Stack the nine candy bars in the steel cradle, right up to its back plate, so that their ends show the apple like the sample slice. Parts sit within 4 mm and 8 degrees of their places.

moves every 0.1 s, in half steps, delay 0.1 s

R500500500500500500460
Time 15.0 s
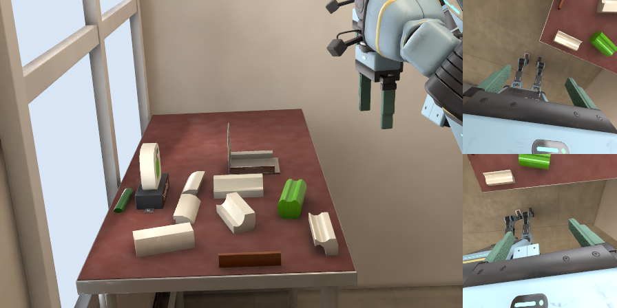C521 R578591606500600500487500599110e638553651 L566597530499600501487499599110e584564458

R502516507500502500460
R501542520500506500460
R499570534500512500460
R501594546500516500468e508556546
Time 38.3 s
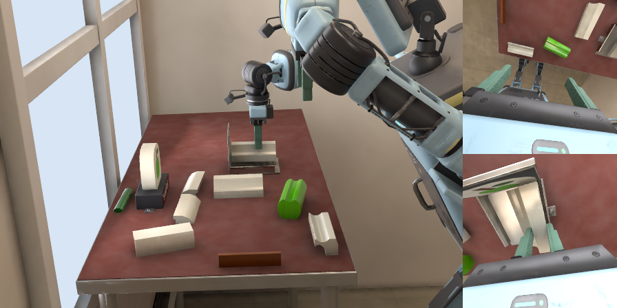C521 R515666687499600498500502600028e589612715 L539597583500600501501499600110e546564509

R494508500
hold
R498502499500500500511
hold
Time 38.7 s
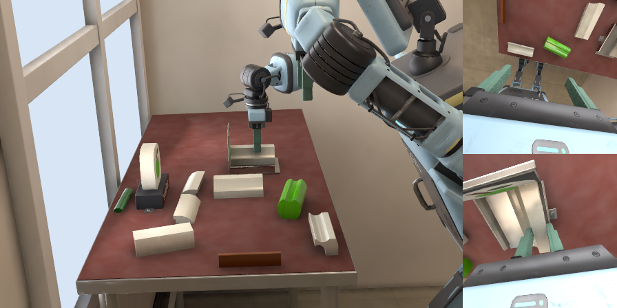C521 R515668687499600498500502600028e588612715 L539597583499600501501499600110e546564509

hold
hold
R502500501
hold
hold
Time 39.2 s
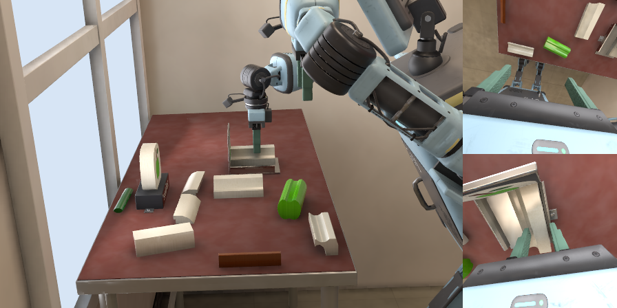C521 R514668687499600498500502600039e588612715 L539597583499600501501499600110e546564509

hold
R500472496500506500500
R503444488500516500509
R503446471500540500500
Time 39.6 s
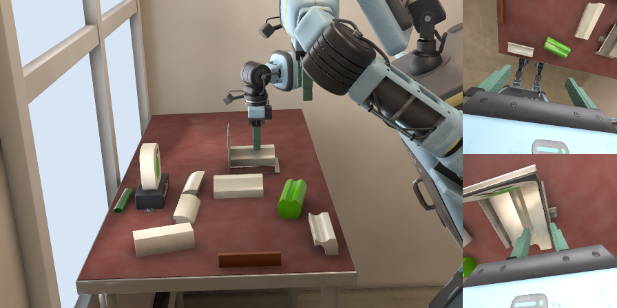C521 R515662685499600498506502600046e588611715 L539597583500600501501499600110e546564509

R502462456501564498500
R501470449501574498500
R499472448499576497500
R498472450498576499500
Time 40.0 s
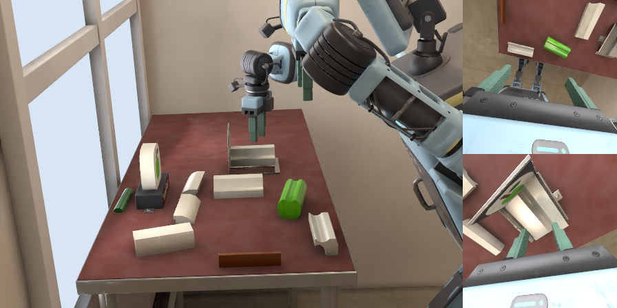C521 R515654675499600500555501584048e583609713 L539597583500600501501499600110e546564509

R496472451498578499500e473482487
R493472452499578497500
R491472451499578497500
R489474453501578498500
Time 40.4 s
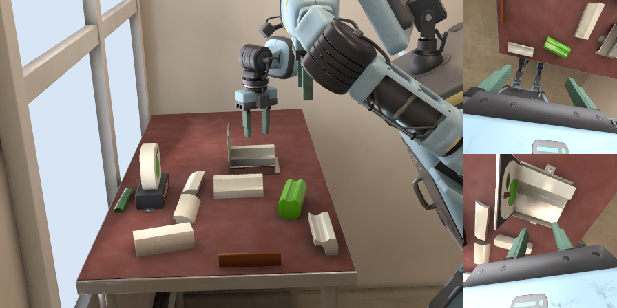C521 R514649665499600500589501546048e578607710 L539597583499600501501499600110e546563509

R488472454500576500500
R485480456498576499500
R483492457498578499500e465486475
R478506457499578497500e466490476
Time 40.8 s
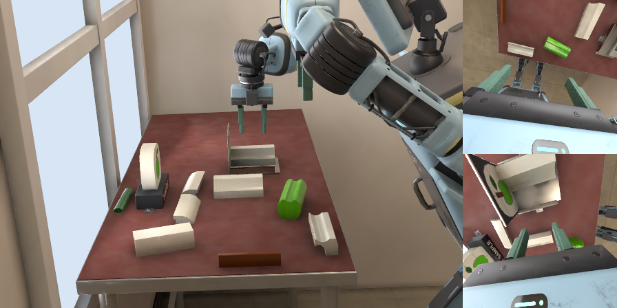C521 R510644654500600501598501482048e568603704 L539597583499600501501499600110e546563509

R476516456498578499500e465494473
R476522458500576500500
R473524459500576500500
R472526461498576499500
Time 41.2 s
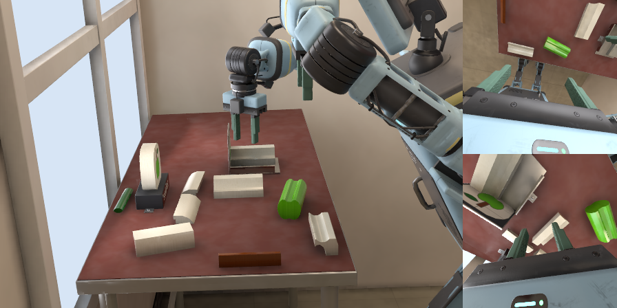C521 R505648646500600501576500435048e563603700 L539597583499600501501499600110e546563509

R470524460498576499500
R466522461500576500500
R465522463500574500500e468500466
R471520471500562500500e475496471
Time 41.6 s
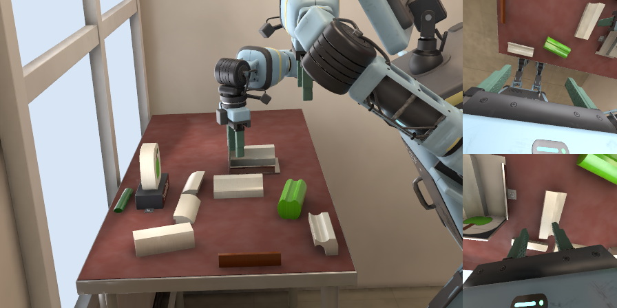C521 R498654636500600500522500402048e553604691 L539597583499600501501499600110e546563509

R476514480500546500500
R487508489499526502500
hold
hold
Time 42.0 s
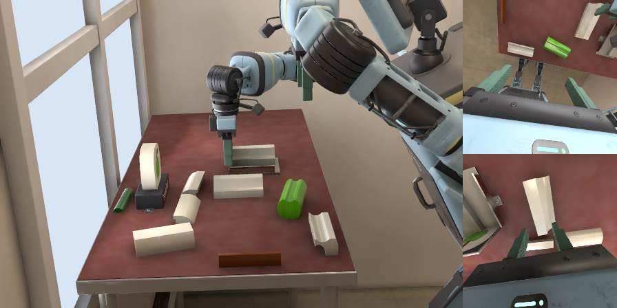C521 R494656633500600500500500400048e550604687 L539597583500600501501499600110e546563509

R500498500500500500500
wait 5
R499500502
hold
hold
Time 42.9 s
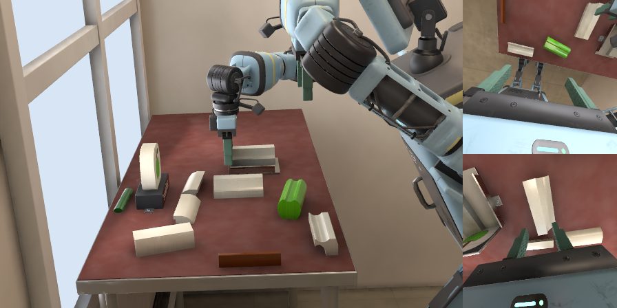C521 R494656633500600500500500400048e551604688 L539597583499600501501499600110e546563509

hold
R506526500
R511554500
R508564501
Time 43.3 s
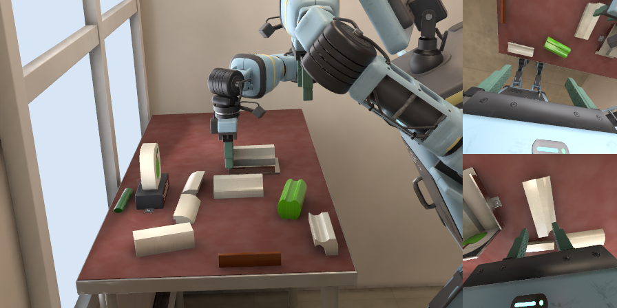C521 R495660633500600500499500400048e551605688 L539597583499600501501499600110e546563509

R504558500
R504540500
R502518501
hold
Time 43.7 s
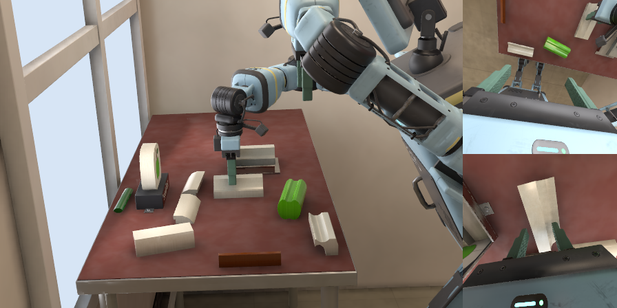C521 R496670633500600500500500400048e551611689 L539597583499600501501499600110e546563509

hold
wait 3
R500500500500500500460
R500500500500500500460
R500500500500500500460
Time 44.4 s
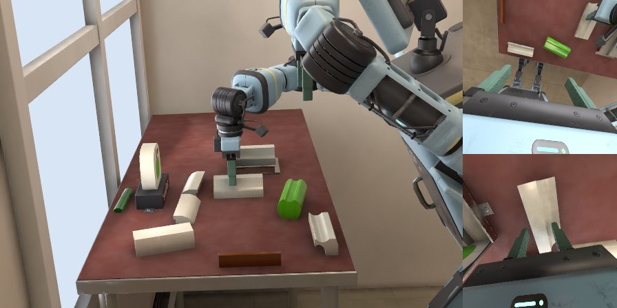C521 R496670633500600500500500400033e551611689 L539597583499600501501499600110e546563509

hold
hold
hold
R500492500
R503474499501498498500
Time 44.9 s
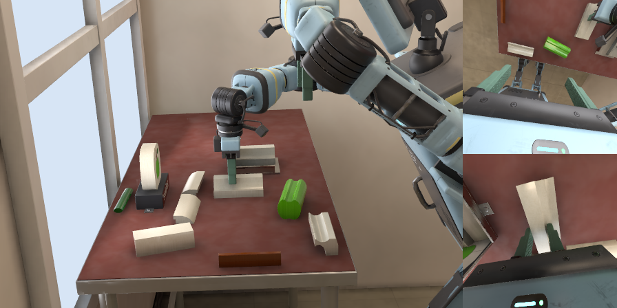C521 R496670633500600500500500400029e551611689 L539597583499600501501499600110e546563509

R517454496500484500500
R540440490498464499500
R559436491498446499500
R568440490500434500500
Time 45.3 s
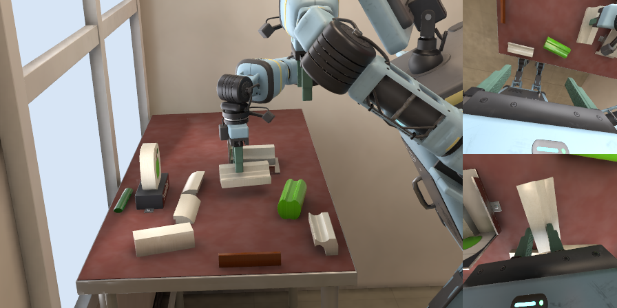C521 R502660632500600500519500402028e553607691 L539597583500600501501499600110e546563509

R565450493500430500500e524478522
R563462497501426498500e522480520
R560476500501424498500e522490520
R552486503498424499500e522498520
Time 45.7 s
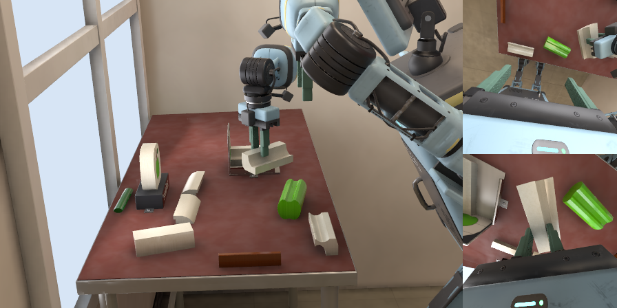C521 R518650631500600500573500431028e559602697 L539597583499600501501499600110e546563509

R546494509498424499500e525504523
R539492515500424500500
R531490519500424500500
R525494523501424498500
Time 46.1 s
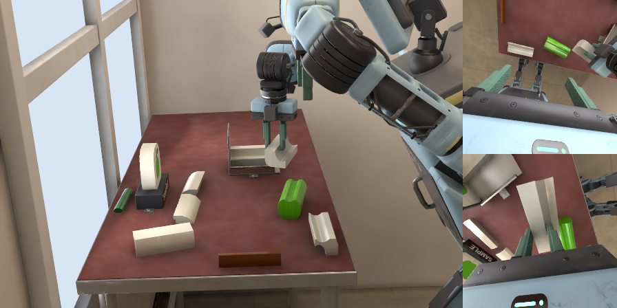C521 R527648634500600500598499482028e565604702 L539597583500600501501499600110e546563509

R519492527501424498500
R514492531500424500500e527502519
R505492536500424500500e529500520
R499492540502424501500e529502520
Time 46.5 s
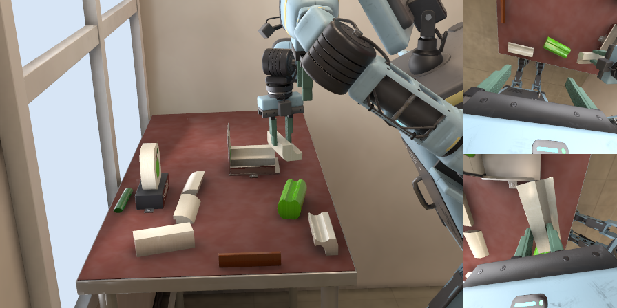C521 R530647640501600500595499533028e569605705 L539598583500600501501499600110e546563509

R493492545502424501500e526506517
R487492549502424501500e525504514
R479492554500424500500
R473492558500424500500
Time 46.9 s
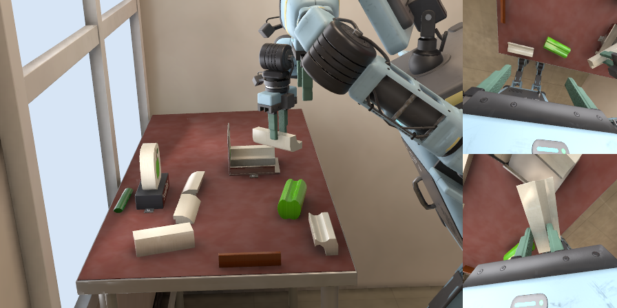C521 R528645650501600501561499579028e575606709 L539597583499600501501499600110e546563509

R469506561502426501500
R466528560504430501500
R470548548502444501500
R479560531500464500500
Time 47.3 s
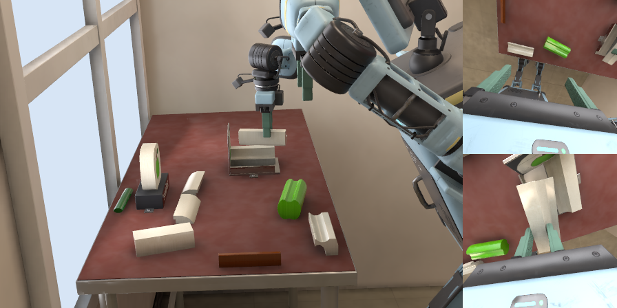C521 R520651665501600502508498600028e580609711 L539597583499600501501499600110e546563509

R490550515502482501500
hold
R501502498
R501498498
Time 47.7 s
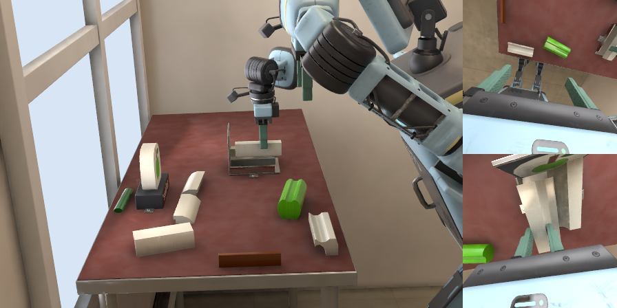C521 R519658667500600503500497600028e581611712 L539597583499600501501499600110e546563509

hold
hold
R490514498
R482528497
R484536498502500501500e491504496
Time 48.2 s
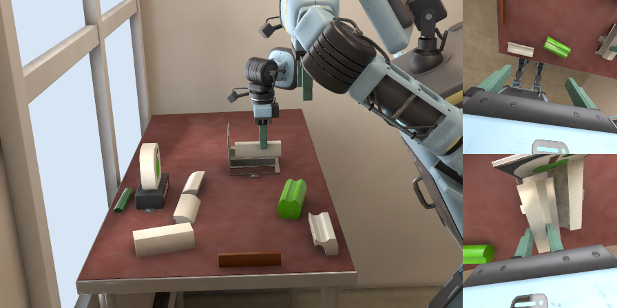C521 R517660666500600503500497600028e579612711 L539597583499600501501499600110e546563509

R492532499
R496522499
R497516501
R496512500
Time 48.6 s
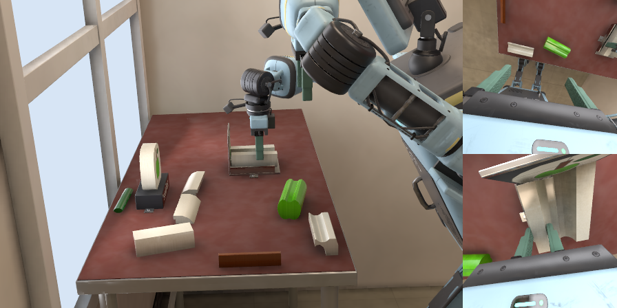C521 R515667666500600503500497600028e578613710 L539597583499600501501499600110e546563509

R494508500
hold
R498502499500500500511
hold
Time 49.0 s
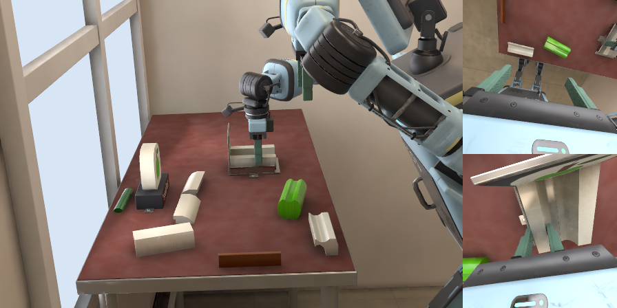C521 R515668666501600504500496600028e578614710 L539597583499600501501499600110e546563509

hold
hold
hold
hold
R501470498500502500500 L488516480500500500460
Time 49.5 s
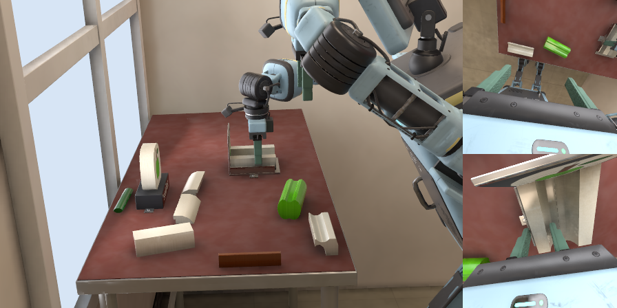C521 R514669666500600504500496600039e577614710 L539597583499600501501499600110e546563509

R504442491500508500537 L474532457500500500460
R510444459498530499500 L462548433500500500460
R519462426498554499500 L452560419500500500460
R523478410500566500500e461486478 L450566414500500500460e492544417
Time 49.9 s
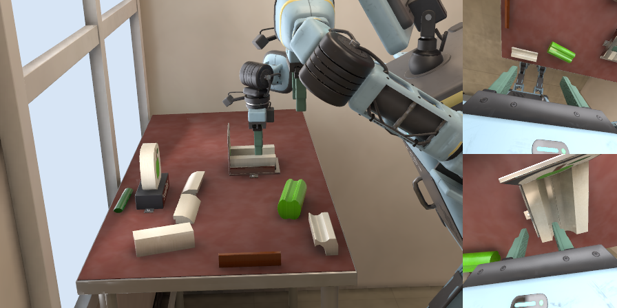C521 R516659660501600503516497599063e574611708 L533606572499600501501499600073e542571496

R526488407498572499500e459486473 L449566411498500499462e497544419
R526494407498572499500 L448564413e500550423
R526496407498572499500 L448566415e505550427
R526496407498572499500 L450568414e510548431
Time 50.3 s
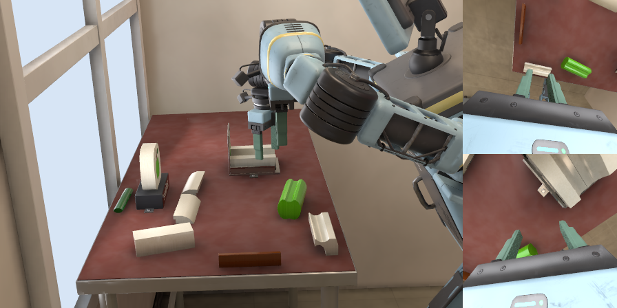C521 R521656642501600502559498581076e567609703 L523618555500600500501500600028e542579482

R523492408499572502500 L451562416500500500500e515544435
R523494408499572502500 L461552431e513538451
R525496409498572499500 L470538450e511524468
R524494411498572499500 L484520474e506510485
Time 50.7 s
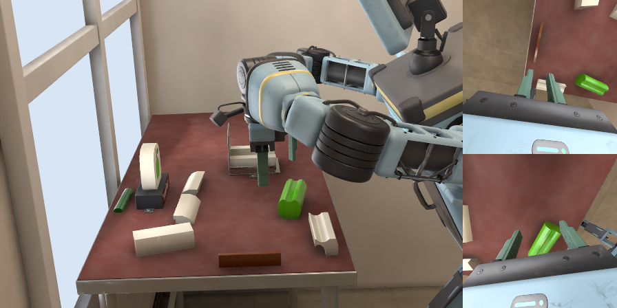C521 R526655621500600501592499538076e555607693 L512632537500600500501500600027e545589469

R524494413499570502500
R519496426499558502500 L500500500
R514496443500544500500
R507498471500524500500
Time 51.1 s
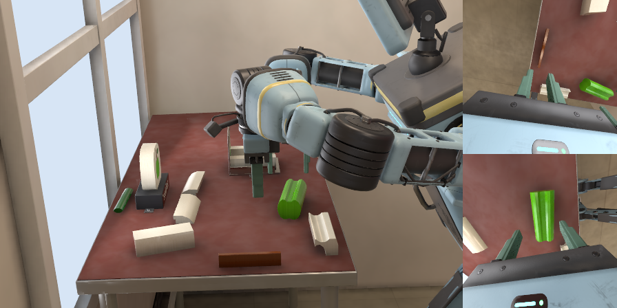C521 R531654603500600500599501490076e545604679 L510635534500600500501500600027e545590467

R501500492500508500500
R500500500
hold
hold
